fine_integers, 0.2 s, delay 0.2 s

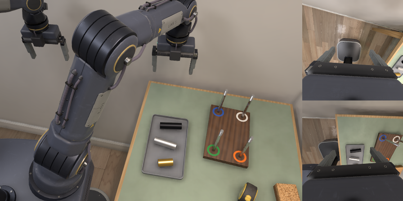R 391 -479 216, 0 1 -100, -2 -100 -1, 110. L 444 -39 193, 0 0 -100, 0 -100 0, 110. Camera -229 -437 827, 62 3 -79, 7 -100 2
39105,-47854,21551,-31342,308,42,11000,44403,-3931,19255,-31398,-4,36,11000

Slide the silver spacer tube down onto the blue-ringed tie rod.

35612,-48079,20473,-30576,3527,734,4802,44391,-3940,19261,-31407,-2,17,11000
